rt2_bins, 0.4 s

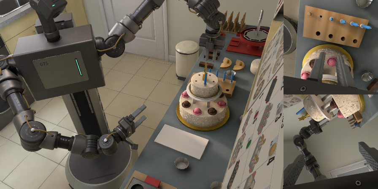R 364 320 961, -48 86 18, -36 0 -93, 110. L 194 712 1051, 1 0 -100, 65 76 0, 23. Base. Camera 1135 226 1758, -74 10 -66, 22 97 -10

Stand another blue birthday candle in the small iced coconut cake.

0 128 128 128 128 128 128 0 91 150 83 128 128 128 201 128 128 128
